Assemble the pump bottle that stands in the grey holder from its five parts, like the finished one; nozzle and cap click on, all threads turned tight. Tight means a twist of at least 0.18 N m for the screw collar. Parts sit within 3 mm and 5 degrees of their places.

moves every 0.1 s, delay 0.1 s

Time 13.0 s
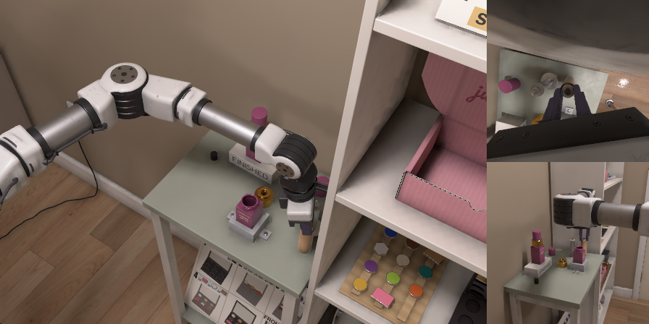C551 R529749409520598498487500401022e436691451

R494452503500497500500
R488448507500495500500
R480450510500494500500
R469461516499494500500
R460474520499494501500
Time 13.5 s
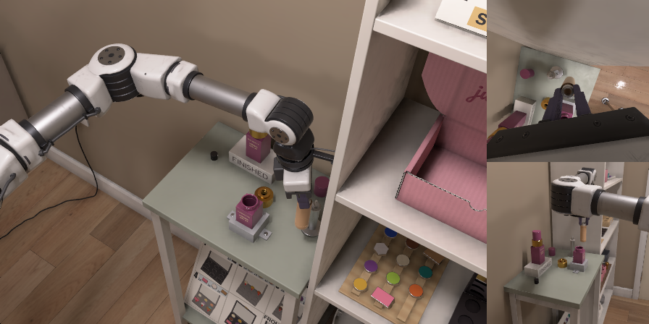C551 R524726412520598499493500400022e432680453

R453488523499495501500
R452496523500496501500
R459504519500497500500
R469508514
R483509508
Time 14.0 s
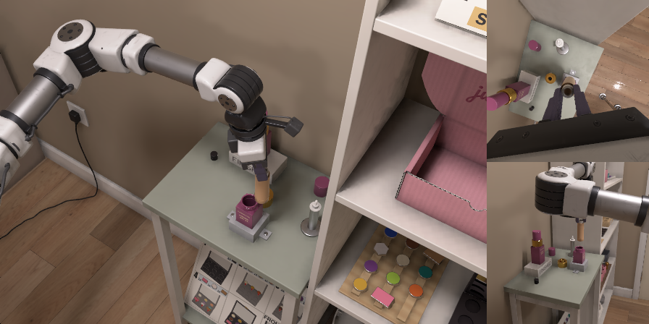C551 R502719422520598500501500400022e412677465

R494506503
hold
R500501500
hold
hold
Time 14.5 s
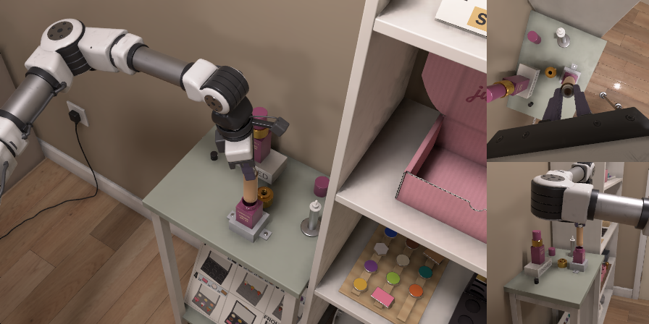C551 R497722424520598500501500400022e407678467

hold
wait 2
R499505501
R498510501
R498513501
R499514500
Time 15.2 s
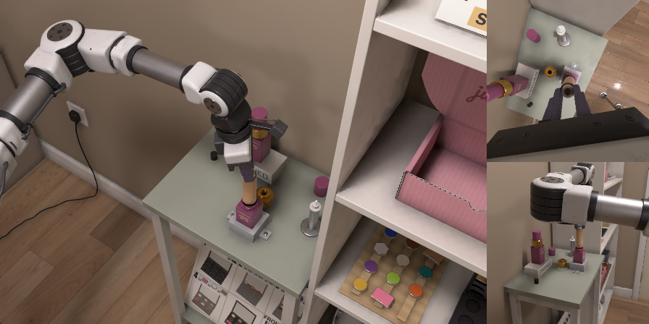C551 R497725424520598500501500400022e407679468

R500520500
R499527500
R499531500
R500531500
R500528499
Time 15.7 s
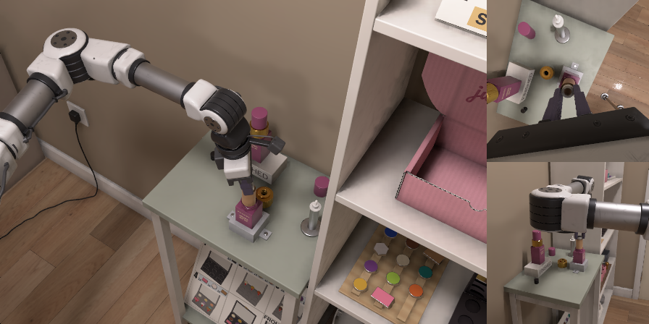C551 R497737425520598500501500400022e406685469

R500523499e501514500
R499517500e501513500
R499511500500500500520
R499505500
hold
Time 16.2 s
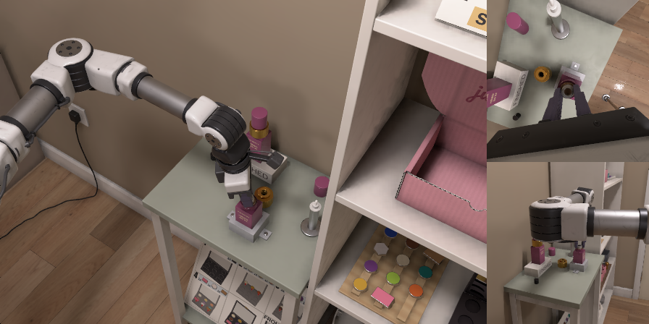C551 R497746424520598501502500400022e406691469

hold
hold
hold
hold
hold
R503491500
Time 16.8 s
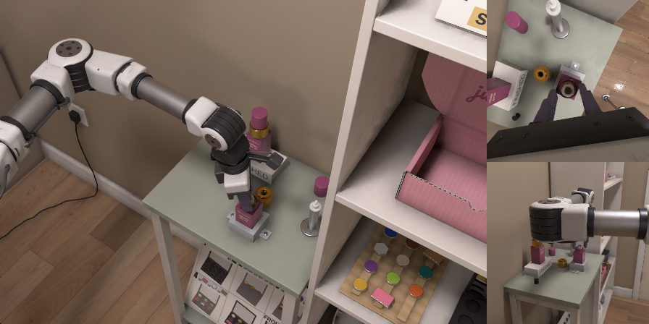C551 R496747424520598501502500400042e406691469

R508483500
R522480499500498500500
R535483498500496501503
R546489498500494501500
R551495498500492500500
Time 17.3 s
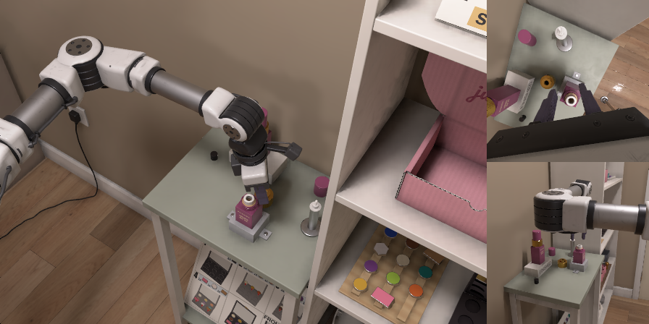C551 R507739424519598501505500400042e413687466

R552499499501492499500
R550501499501493499500
R542505499
R531508499
R517508500
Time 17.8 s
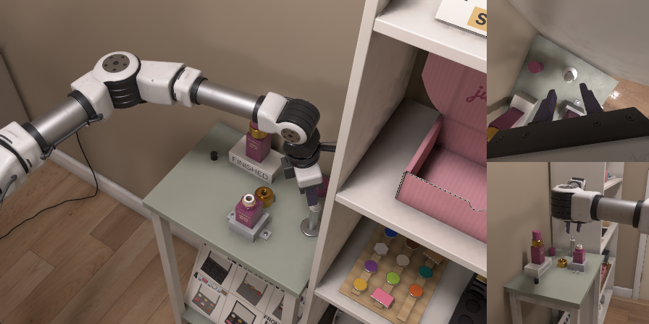C551 R531739423519598503515500401045e433686453

R506505500
hold
R500501500500499500500
hold
R500501500
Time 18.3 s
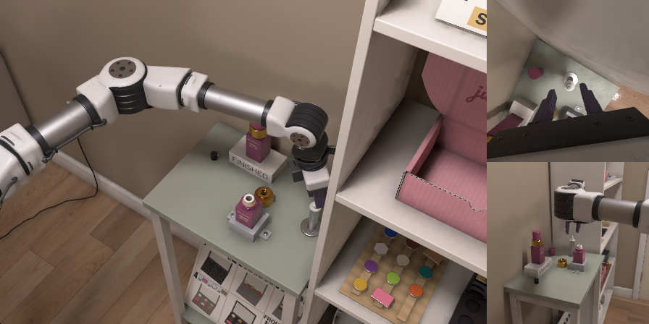C551 R534741423519598503516500401045e436687450

hold
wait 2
R500506499
R500513499
R500518499
R500519499
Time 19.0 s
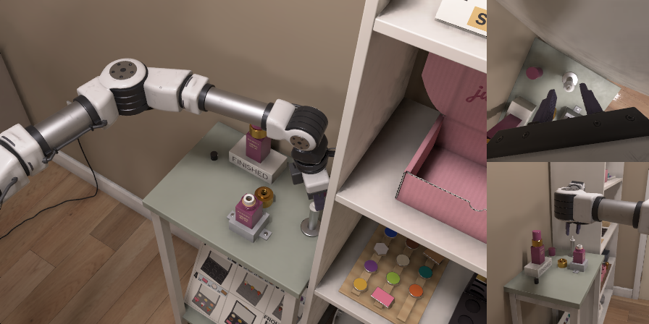C551 R534744423519598503516500401045e437689450

R500519500
R500517500500500500475
R500511500
hold
hold
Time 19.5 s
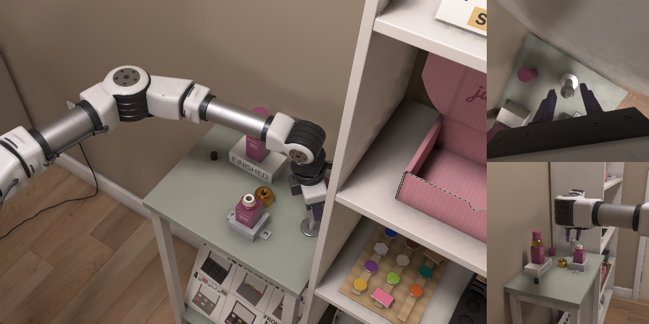C551 R534752423519598503516500401045e437693450

R500500500
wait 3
R500500500500500500495
hold
hold
R500490500
R500478501
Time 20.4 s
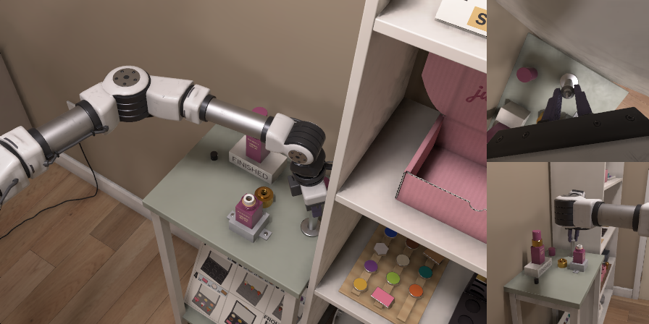C551 R534752423519598503516500401024e437693450

R500463501
R500455500
R499451500
R495454500
R482462501e488484509
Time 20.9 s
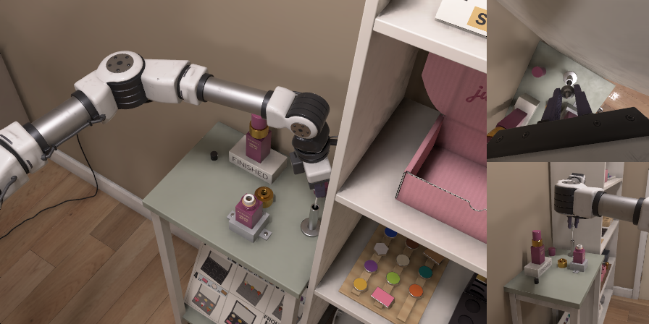C551 R533732423520598503516500401024e436683450

R469471502
R456482502
R449491502
R445498502
R447500502
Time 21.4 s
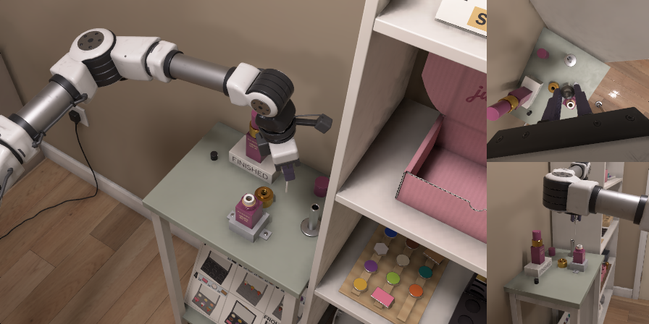C551 R514721424520598504516501401024e424677459

R456505501
R468509501
R483509500
R493505500499500500500
R499502500
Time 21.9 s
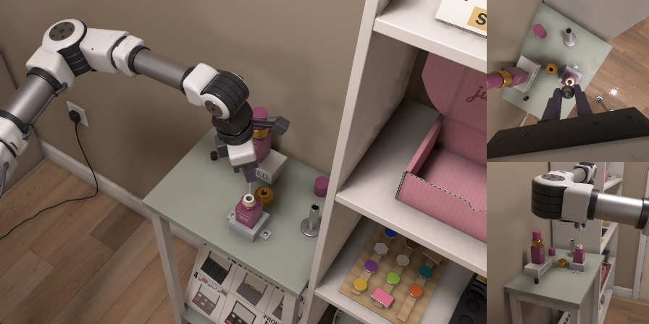C551 R497723424520598504516501401024e408678467

R500501500
R500501500
hold
hold
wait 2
R499509500
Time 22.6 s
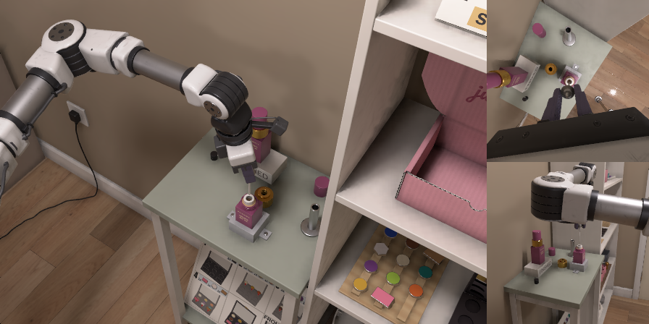C551 R497724424520598503516500401024e407679467

R498519499
R498528499
R500531500
R500531500
R500526500e500516501
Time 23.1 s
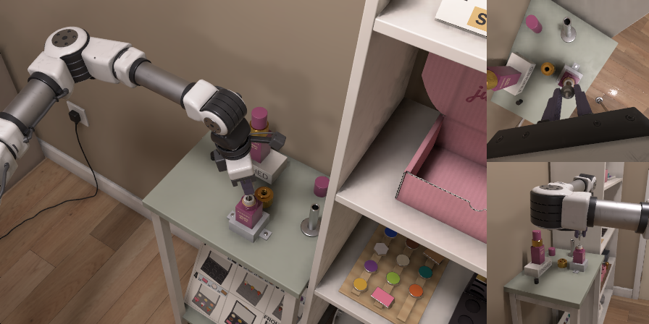C551 R496735424520598503516500401024e407683468

R499520500
R499516500
R500513500
R500512499500500500521
R500507500
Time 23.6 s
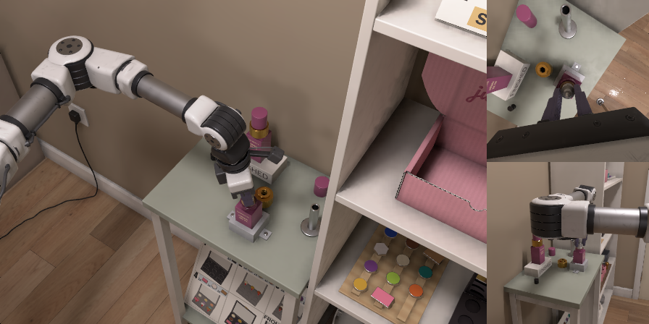C551 R496744424520598503516500401024e407689469

hold
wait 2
R500500500
hold
hold
R500490500
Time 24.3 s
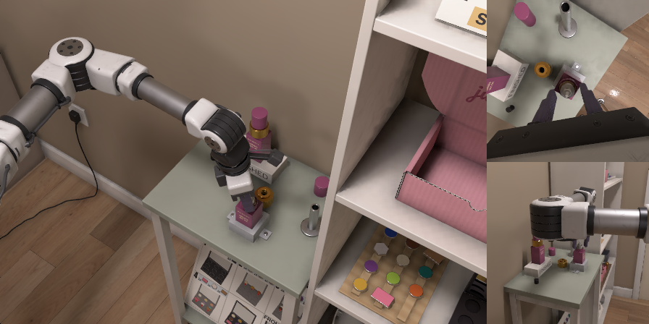C551 R496746424520598503516500401045e407690469

R500479500500498501500
R502473504500495502500
R505475509499492503510
R511485520499487505500
R516497530498481506519
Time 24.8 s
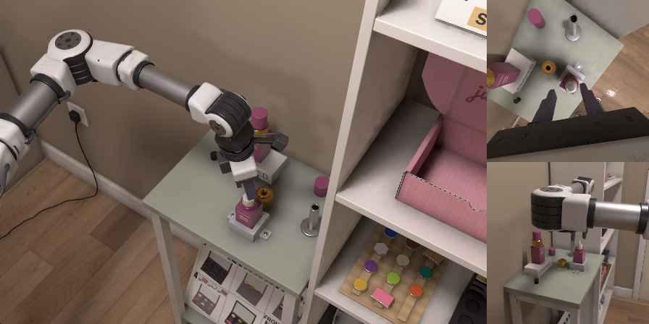C551 R498736427517599504524500403045e408685468

R518513533498477507500
R516527530497474508500
R512540522496475507500
R507548514496478505500
R503544507498486503500
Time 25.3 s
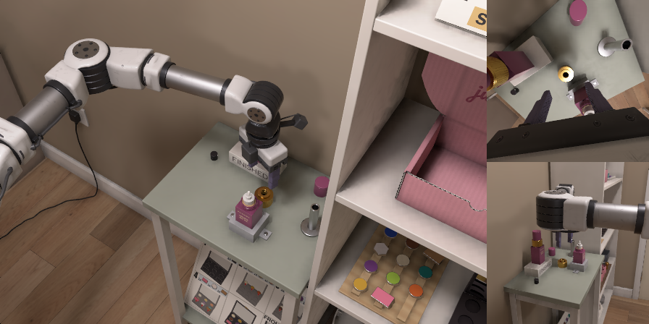C551 R505747440502600501562500421064e416688464

R501535503499493502500
R500520501e500515499
R500509500e499508500
R500503500
hold
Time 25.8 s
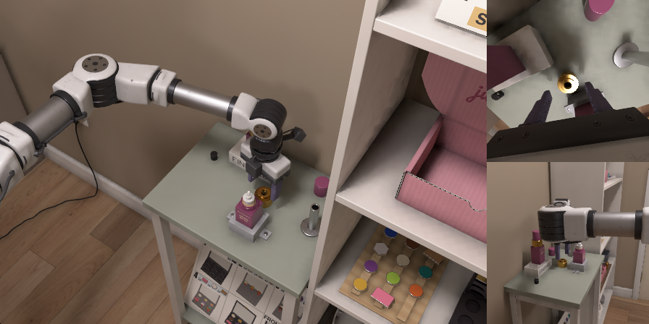C551 R506760442500600500569500428064e418696463

hold
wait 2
R500509501
R500518501
R500524501
R500523500500500500476
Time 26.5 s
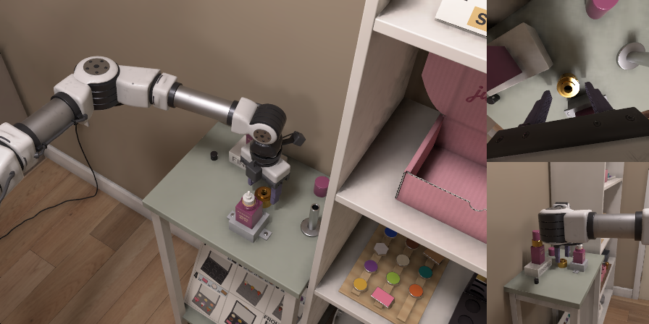C551 R506765442500600500569500428064e418698463

R500515500
R500507500
hold
hold
R500500500
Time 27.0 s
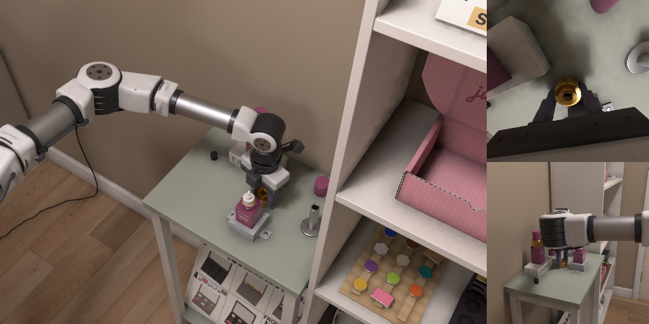C551 R506770442500600500569500428044e418701463

hold
R500500500500500500495
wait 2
R500489500500499500500
R500477500500495500500
R500466500500484499500
R499461499500473500500
R500461498500466500500
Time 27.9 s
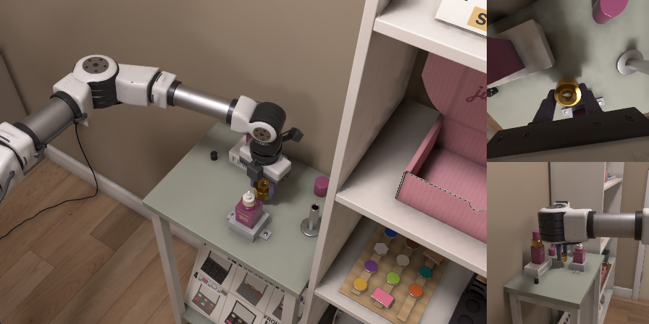C551 R506760442501600500579499439044e418697463

R499465497500462500500
R499469497500461500500
R498470497500460500500
R498472495500460500500e499488500
R497472493500460500500e499490500
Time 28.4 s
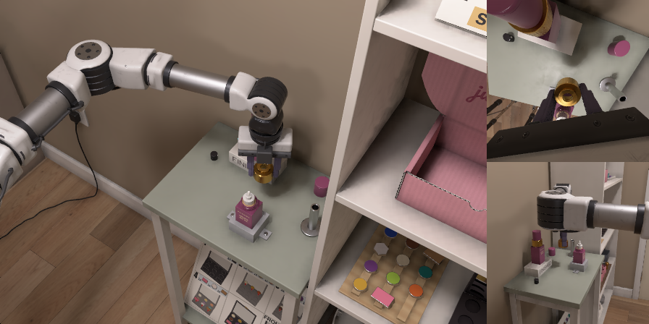C551 R505743441500600500600500502044e417688464

R495473490500460500500e498487500
R493474486500461500500
R489481478500465500500
R486490471500470500500
R485501470500480500500
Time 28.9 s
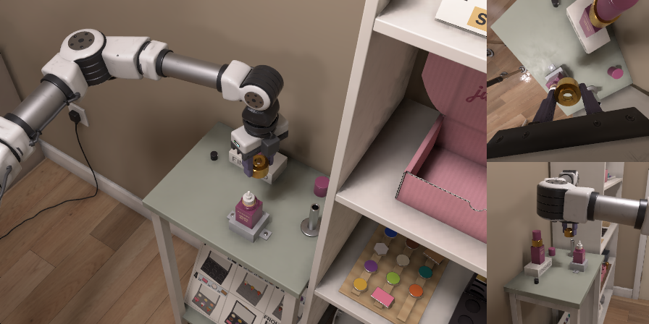C551 R501731433500600500577500563044e416681464

R487507474500489500500
R492507484
R496505494
R499502499499500500500
hold
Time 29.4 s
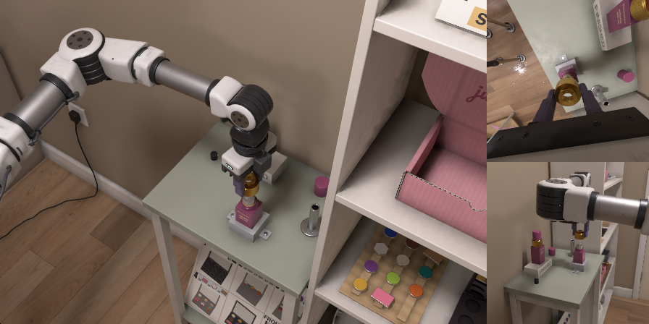C551 R497733424500600500567500574044e416681464

hold
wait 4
R501508500
R502517500
R501524500
R500525500
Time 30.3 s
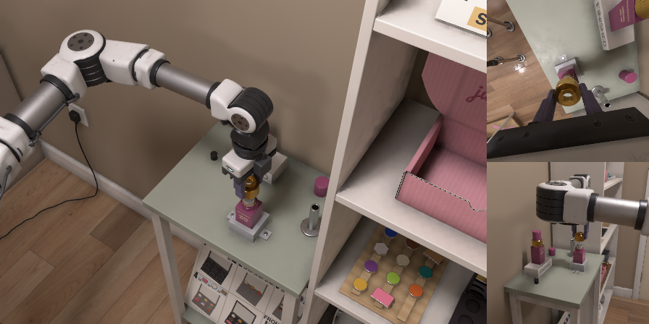C551 R497736424500600500567500574044e416683464

R500519500
R500514500
R500509500
R500508500500502500500
R500506500500512500500
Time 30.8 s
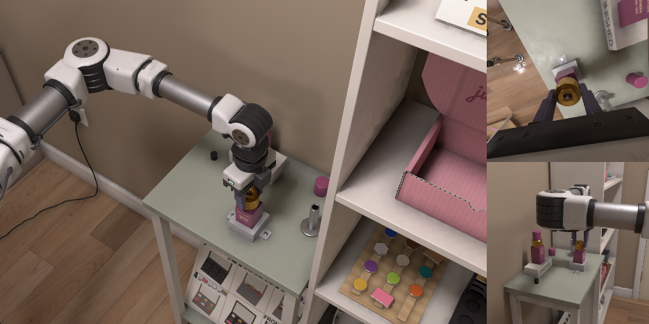C551 R497745424500600500567500574044e416687464

R499503499500525501500
R499503499500539501500
R499503499500548501500
R499503499500552501500e500504500
R499503499500553500500
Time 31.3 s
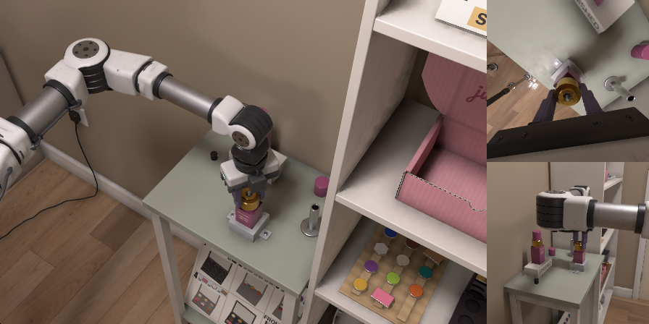C551 R497746424500600500594500533044e416687464

R499503499499553501500
R499503499499554501500
R498503499500554501500
R498503500500554500500
R499503500499553500500
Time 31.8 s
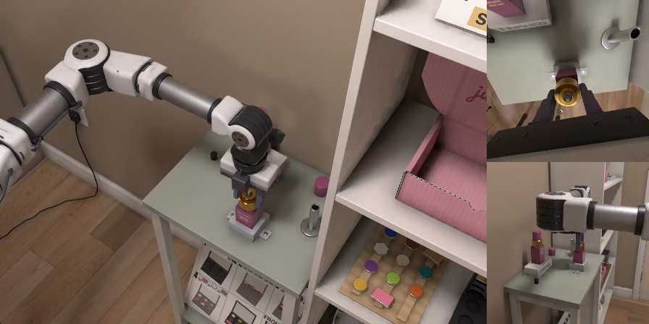C551 R497746424500600501583500444044e416688464

R499503500499553501500
R499503500500553501500
R499503500500552501500e499506501
R499503500499546501500
R499503500499536501512
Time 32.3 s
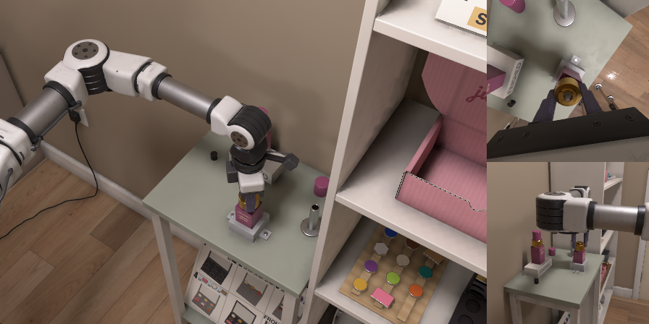C551 R497746424500600501514501401044e416689465

R499503499499521500500
hold
hold
hold
hold
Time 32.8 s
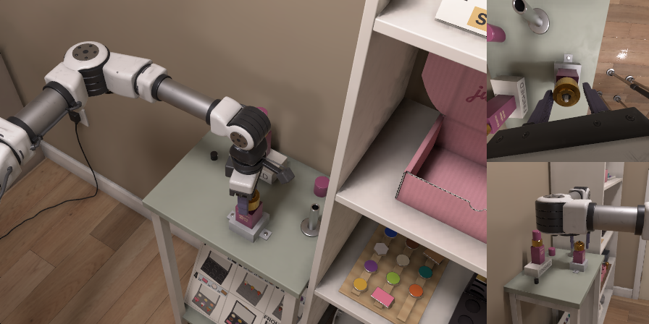C551 R496747424500600500472500404056e415690465

R500499500500498500500
R500499500500487500500
R500500500500473500500
R500500500500458500500
R501500500500448500500
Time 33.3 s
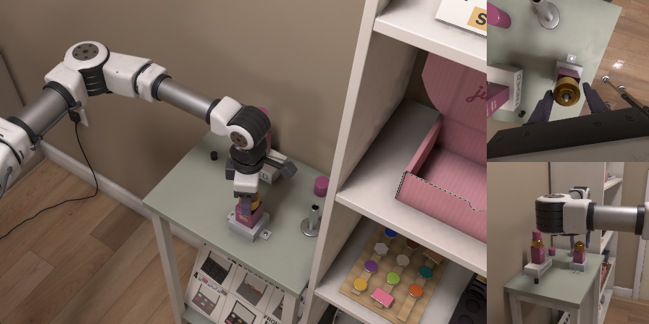C551 R496747424500600500497500400056e415690465

R501500500500444500500
R500500500500443500500
R500500500500443500500
R500499500500443500500
R500500500500443500500
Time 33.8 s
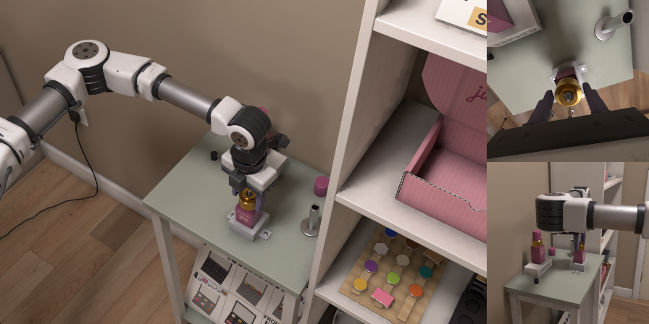C551 R497747424500600500582500443056e415689465

R500500500500442500500e500502500
R500500500500442500500
R501500500500443500500
R501499500500443500500
R500500500500443500500
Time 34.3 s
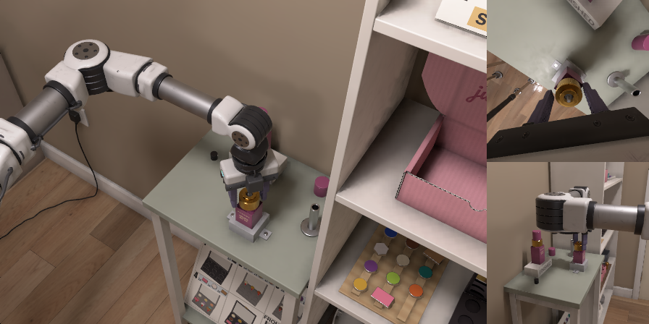C551 R497747424500600500592500540056e416688465

R500500500501443500500
R500500500501443500500
R500500500500443499500
R500500500500442499500e498500501
R500499500500442500500
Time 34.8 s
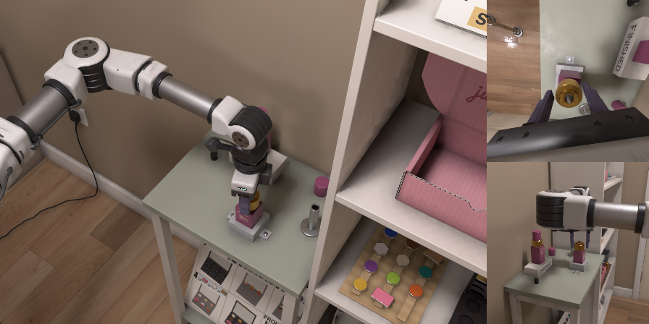C551 R497747424500600500515500599056e416687464

R500499500500443500500
R500500500501443500500
R500500500501443500500e500500500
R500500500500443500500
R500500500500443499500
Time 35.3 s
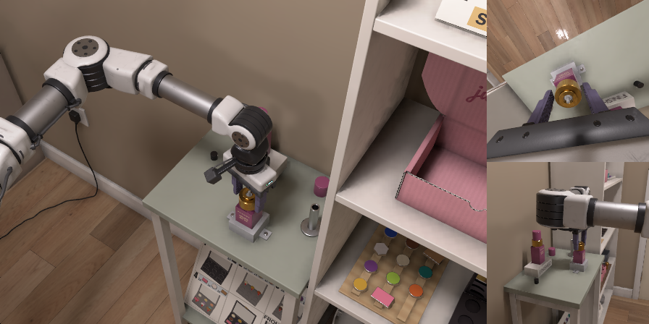C551 R497747424500600500424500564056e416686464

R500500500500443499500
R500500500500446500484
R500500500500463500500
R500500500500482500500
R500500500500494500500
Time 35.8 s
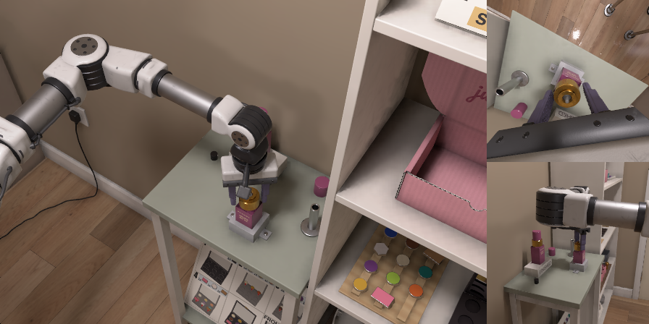C551 R497747424500600500401500487049e416685464

hold
hold
R500500500500500500496
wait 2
R500500500500513500500
R500500500500528500500
R500500500500542500500
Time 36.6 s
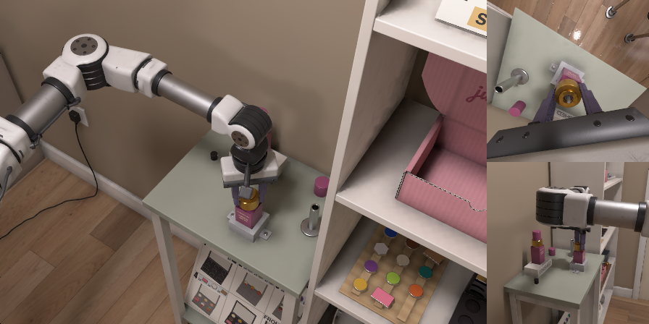C551 R497747424500600500401500485044e416685464

R500500500500550500500
R500500500500554500500
R500500500500555501500e501507500
R500500499500555501500
R499500499500555501500
